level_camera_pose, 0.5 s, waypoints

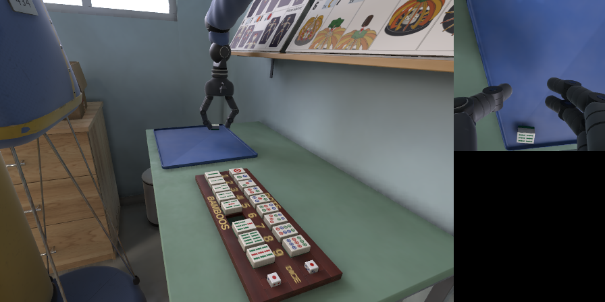R -24 268 888, 0 100 -1, -99 0 -16, 51, tips 0 -38 177, 15 36 178, -15 36 179. Camera 1141, 1 40 92, 100 -3 0
R494567472500600499401500484051t500500500i500500500m500500500

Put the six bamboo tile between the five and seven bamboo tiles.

R490569500500600500401500487051i500499500
